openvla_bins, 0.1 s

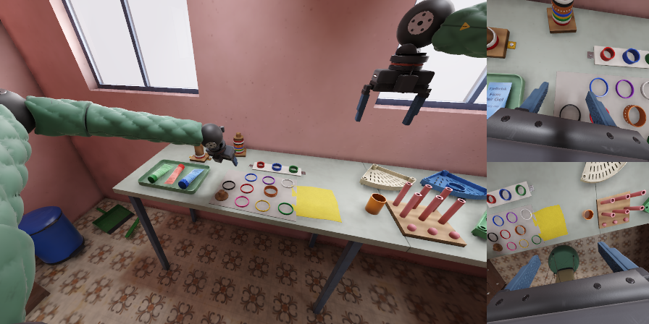R 389 -122 494, 0 84 54, 97 13 -21, 110. L -72 -3 813, 21 43 87, 92 22 -33, 72. Base. Camera 543, 0 -84 -55

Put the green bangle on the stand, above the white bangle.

128 128 128 128 128 128 255 146 136 116 127 130 130 167 128 128 128
